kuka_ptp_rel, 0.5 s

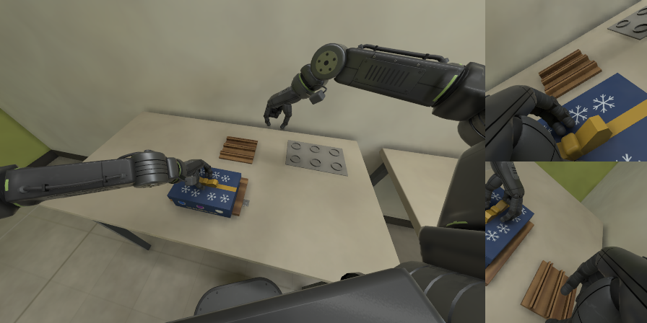R joints 116 56 -109 100 116 -57 -19, 526 -192 230, -2 -2 -100, 53 85 -3, 18, tips 13 18 105, 13 61 105, 5 36 62, -8 34 56, -18 33 50. L joints 91 48 -105 126 50 -48 75, 453 50 89, -8 -25 -96, -91 41 -3, 36, tips 12 -15 105, 20 -64 105, 5 -64 105, -9 -35 54, -19 -34 48. Torso joints 622. Base. Camera 131 -15 530, 65 -12 -75, -18 -98 0

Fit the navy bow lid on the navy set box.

R: PTP_REL {A1 0.05, A2 0.00, A3 -0.01, A4 0.08, A5 -0.04, A6 0.01, A7 0.10}
R: GRIP(18.2)
L: PTP_REL {A1 7.58, A2 8.33, A3 1.77, A4 2.49, A5 14.63, A6 -0.49, A7 -11.10}
L: SET_ring({ring_x 0.0, ring_y 0.6, ring_z 1.1})
L: SET_little({little_x 0.9, little_y 0.1, little_z 1.0})
